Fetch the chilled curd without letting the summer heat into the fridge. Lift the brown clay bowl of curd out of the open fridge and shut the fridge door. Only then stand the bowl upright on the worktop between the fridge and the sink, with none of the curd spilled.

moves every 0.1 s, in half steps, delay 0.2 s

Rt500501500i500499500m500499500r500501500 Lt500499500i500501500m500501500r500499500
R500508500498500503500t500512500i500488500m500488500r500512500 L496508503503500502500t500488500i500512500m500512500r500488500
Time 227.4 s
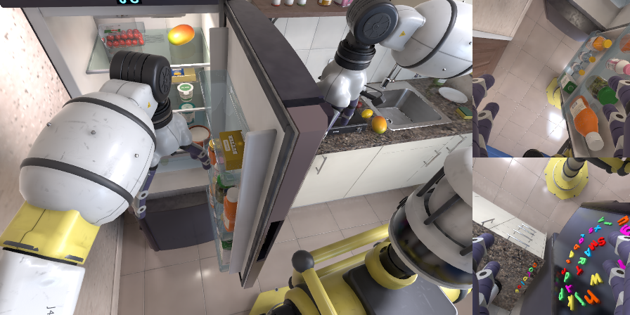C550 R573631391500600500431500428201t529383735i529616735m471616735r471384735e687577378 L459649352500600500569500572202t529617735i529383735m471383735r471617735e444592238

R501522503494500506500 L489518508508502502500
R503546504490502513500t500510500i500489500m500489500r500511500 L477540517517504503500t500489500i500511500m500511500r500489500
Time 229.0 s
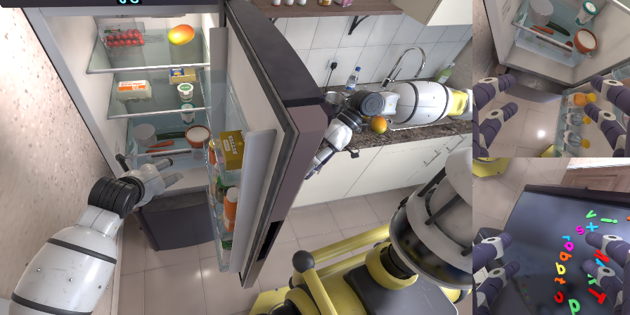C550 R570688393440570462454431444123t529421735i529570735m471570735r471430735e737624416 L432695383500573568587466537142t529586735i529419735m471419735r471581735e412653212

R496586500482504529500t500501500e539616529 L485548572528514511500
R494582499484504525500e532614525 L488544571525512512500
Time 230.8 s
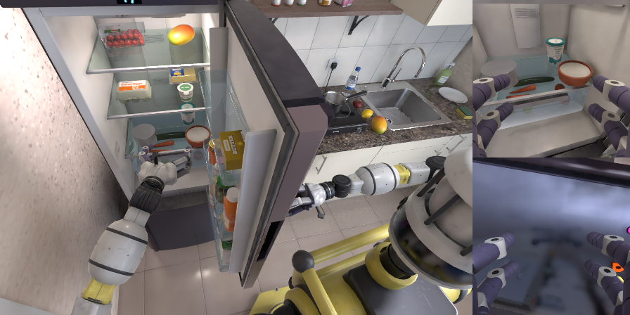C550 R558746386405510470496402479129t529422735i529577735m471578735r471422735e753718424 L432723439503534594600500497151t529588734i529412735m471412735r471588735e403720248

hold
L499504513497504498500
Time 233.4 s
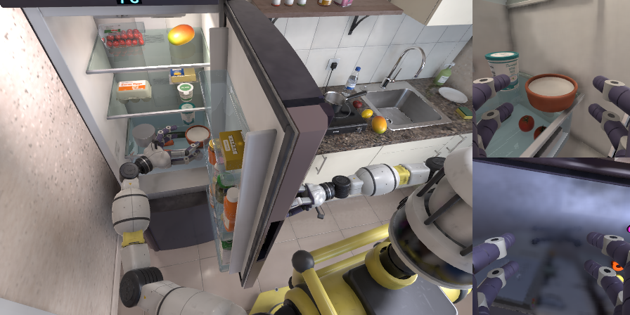C550 R558746386405510470496402480129t529422735i529577735m471578735r471422735e754719423 L444739479563511577577500436151t529588734i529412735m471412735r471588735e426752304

L540504552
L535502545
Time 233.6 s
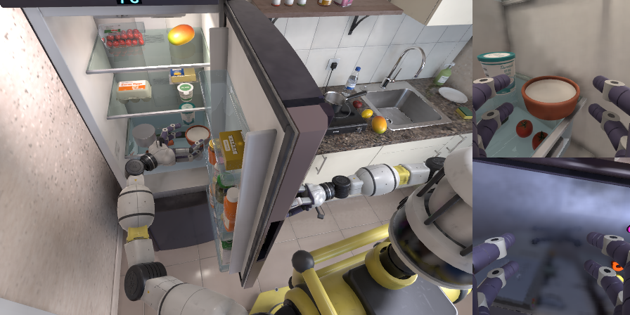C550 R558746386405509470496402480129t529422735i529577735m471578735r471422735e754719423 L450740486564511576577500436151t529588734i529412735m471412735r471588735e430752311

L530502540
L523502529
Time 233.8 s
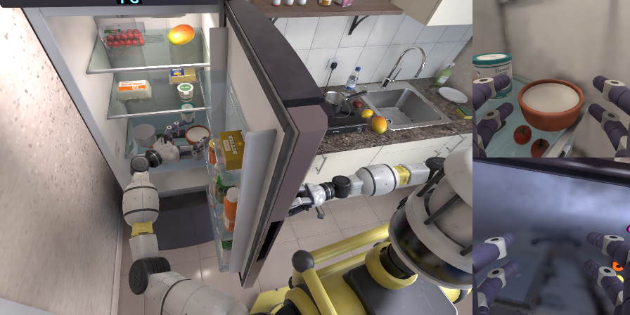C550 R558746386405509470496402480129t529422735i529577735m471578735r471422735e753719423 L454741491564511576577500436151t529588734i529412735m471412735r471588735e433751315

L515500518
hold
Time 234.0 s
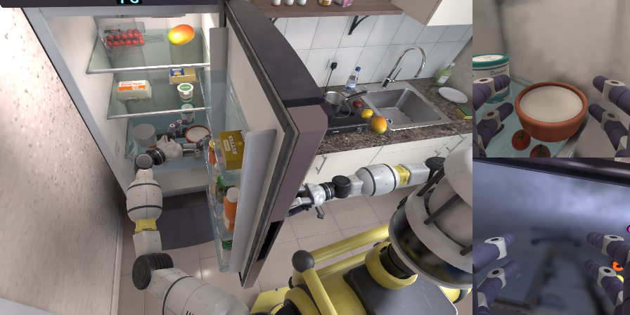C550 R558746386405509470496402480129t529422735i529577735m471578735r471422735e753719423 L456741494564511576577500436151t529588734i529412735m471412735r471588735e434751317

L502500501
hold
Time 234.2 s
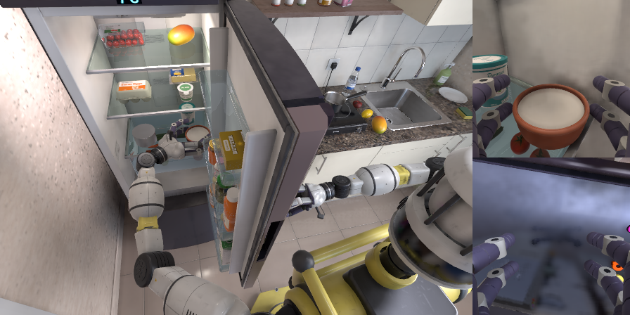C550 R558746386405510470496402480129t529422735i529577735m471578735r471422735e754719423 L458741496563511577577500436151t529588734i529412735m471412735r471588735e435751319

hold
Lt500485500i500512500m500512500r500488500
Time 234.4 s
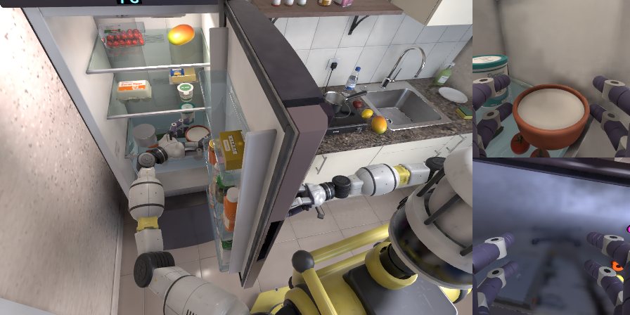C550 R558746386405510470496402480129t529422735i529577735m471578735r471422735e754719423 L458741496563511577577500437151t529588734i529412735m471412735r471588735e435751319

hold
Li500512500m500512500r500488500
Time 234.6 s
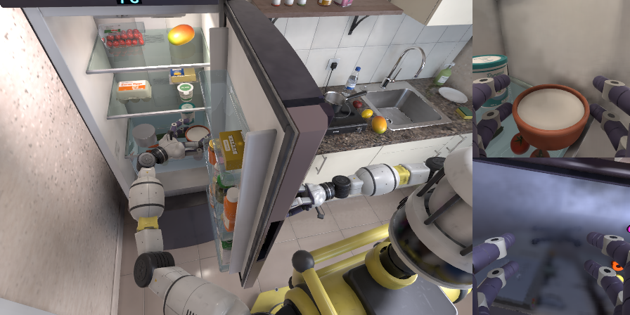C550 R558746386405510470496402480129t529422735i529577735m471578735r471422735e754719423 L458741496563511577577500437150t529588734i529412735m471412735r471588735e435751319

Li500512500m500512500r500488500
Li500512500m500499500r500501500
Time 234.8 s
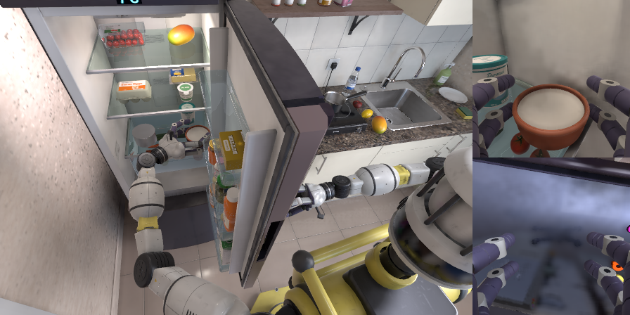C550 R558746386405510470496402480129t529422735i529577735m471578735r471422735e754719423 L458741496563511577577500437127t529575734i529422735m471422735r471578735e435751318

Lt500497500i500511500m500499500r500501500
Lt500493500i500505500
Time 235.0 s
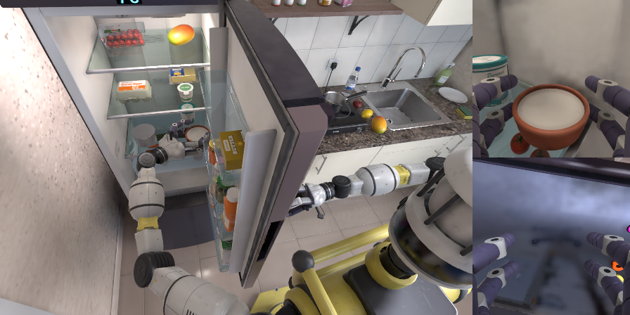C550 R558746386405510470496402480129t529422735i529577735m471578735r471422735e754719423 L458741496563511577577500437117t529573734i529431735m471423735r471577735e435751318

Lt500490500i500503500
Lt500493500i500513499m500515500r500485500
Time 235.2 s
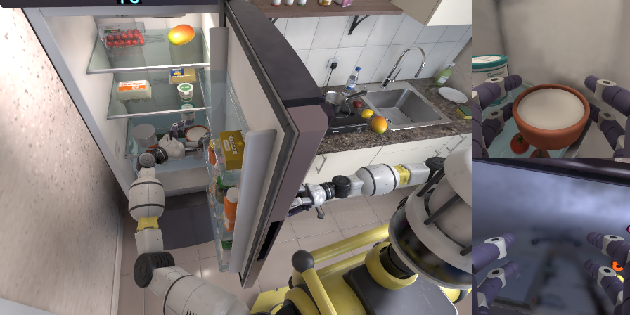C550 R558746386405510470496402480129t529422735i529577735m471578735r471422735e754719423 L458741496563511577577500437110t529571734i529436735m471422735r471578735e435751318

Lt500482498i500534494m500537497r500463497
Lt500469494i500552486m500558490r500442490
